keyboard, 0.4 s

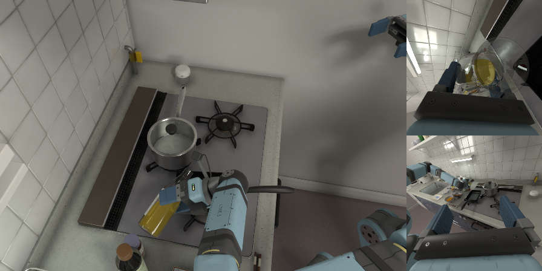R 494 563 762, -93 7 -36, -36 4 93, 94. L -85 810 407, -92 40 -6, 39 91 13, 63. Camera 975, 0 79 61, 100 0 0

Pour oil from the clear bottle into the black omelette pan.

L> d15 f24 s3 k8 e7 j1 x10
